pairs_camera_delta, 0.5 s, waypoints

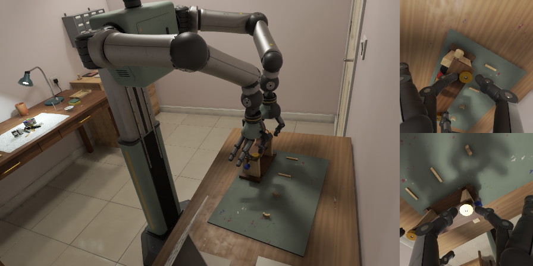R 217 78 1043, 15 85 50, -84 38 -39, 32, tips 0 -26 145, 23 102 129, 0 24 147, -23 102 129. L 300 1 1148, 14 85 51, 98 -6 -18, 33, tips 0 26 145, 23 -102 130, 0 -25 147, -23 -102 130. Base. Camera 762, -15 -85 -51

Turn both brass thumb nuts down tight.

R: position x=+0 y=+0 z=+0 rotation rx=+0.0 ry=+0.1 rz=+0.0 thumb thumb_x=+0 thumb_y=+0 thumb_z=+0 index index_x=+0 index_y=+0 index_z=+0 middle middle_x=+0 middle_y=+0 middle_z=+0 ring ring_x=+0 ring_y=-1 ring_z=+0 | L: position x=-1 y=+0 z=+0 rotation rx=-3.1 ry=-18.6 rz=-11.0 grip=+1 thumb thumb_x=+0 thumb_y=+0 thumb_z=+0 index index_x=+0 index_y=+0 index_z=+0 middle middle_x=+0 middle_y=+1 middle_z=+0 ring ring_x=+0 ring_y=-1 ring_z=-1 | base forward=+0 left=+0 turn_left=+0.0
